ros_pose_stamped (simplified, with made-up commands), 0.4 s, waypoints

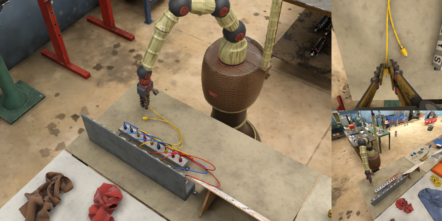R 535 -239 51, 1 -8 -100, 99 14 0, 17. Base. Camera 1506 978 1792, -44 -48 -76, -69 72 -6
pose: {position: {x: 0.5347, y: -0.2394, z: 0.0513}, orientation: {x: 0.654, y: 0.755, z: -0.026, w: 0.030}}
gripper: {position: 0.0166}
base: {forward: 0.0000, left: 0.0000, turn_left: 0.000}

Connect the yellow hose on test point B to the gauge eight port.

pose: {position: {x: 0.5870, y: -0.2518, z: 0.1234}, orientation: {x: 0.734, y: 0.669, z: 0.088, w: -0.080}}
gripper: {position: 0.0000}
base: {forward: -0.0005, left: 0.0006, turn_left: 0.000}
